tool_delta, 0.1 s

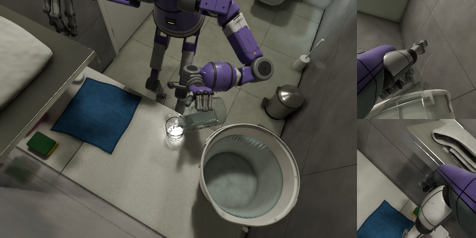R -205 356 409, 0 100 0, -25 0 -97, 96, tips 15 -12 123, 21 106 124, 4 106 125, -13 107 122. L 101 583 238, 9 17 -98, -17 97 15, 0, tips 68 -94 79, 22 -45 57, 5 -44 53, -12 -43 52. Camera 834, 5 92 38, 100 -5 0

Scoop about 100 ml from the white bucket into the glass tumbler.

R500500500 L512499500499499509500t496498500i500498498m500498499r500498499
